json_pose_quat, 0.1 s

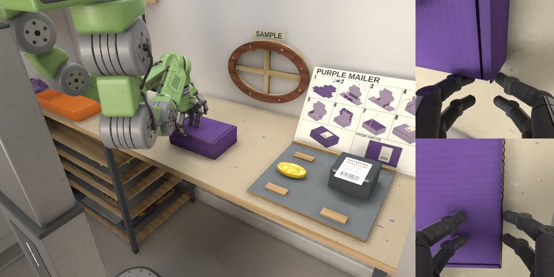R 478 28 87, 5 0 -100, -100 -2 -5, 49, tips 19 -32 146, 18 32 146, -18 33 146, -18 -35 146. L 633 103 60, 15 -40 -90, 5 92 -40, 25, tips 18 21 147, 18 -21 147, -18 -21 147, -18 21 147. Base. Camera -288 -741 682, 65 56 -51, 63 -78 -7
{"right": {"position": [0.478, 0.028, 0.087], "rotation": [0.019, -0.712, 0.701, -0.018], "gripper": 0.049, "thumb": [0.019, -0.032, 0.146], "index": [0.018, 0.032, 0.146], "middle": [-0.018, 0.033, 0.146], "ring": [-0.018, -0.035, 0.146]}, "left": {"position": [0.633, 0.103, 0.060], "rotation": [0.080, 0.006, 0.975, -0.205], "gripper": 0.025, "thumb": [0.018, 0.021, 0.147], "index": [0.018, -0.021, 0.147], "middle": [-0.018, -0.021, 0.147], "ring": [-0.018, 0.021, 0.147]}, "base": [0.000, 0.000, 0.000]}

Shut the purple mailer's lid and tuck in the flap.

{"right": {"position": [0.474, 0.027, 0.078], "rotation": [0.000, -0.713, 0.701, -0.001], "gripper": 0.052, "thumb": [0.019, -0.035, 0.146], "index": [0.018, 0.035, 0.146], "middle": [-0.018, 0.036, 0.146], "ring": [-0.018, -0.036, 0.146]}, "left": {"position": [0.632, 0.103, 0.060], "rotation": [0.080, 0.007, 0.975, -0.205], "index": [0.018, -0.020, 0.146], "middle": [-0.018, -0.020, 0.146], "ring": [-0.018, 0.022, 0.147]}}
